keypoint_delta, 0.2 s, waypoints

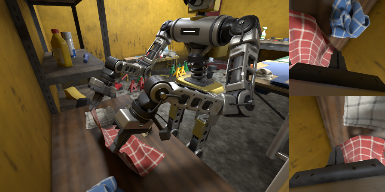R -229 315 501, -46 78 -42, 65 62 44, 2. L -89 314 284, -58 80 -16, -56 -53 -64, 2. Base. Camera 1269, -1 46 89, 100 2 0

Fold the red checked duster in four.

R500500501502503502496497498 L501500500502502503497497497
